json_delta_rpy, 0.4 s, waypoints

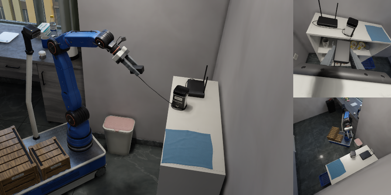R 476 -562 1191, 45 -66 -60, -79 -61 9, 49. Camera -439 -1791 2121, 51 63 -59, 80 -59 6

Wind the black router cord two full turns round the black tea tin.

{"arm": {"position": {"x": 114.3, "y": 33.3, "z": -5.2}, "rotation": {"roll": -0.2, "pitch": -0.5, "yaw": 12.5}, "grip": 0.31}}
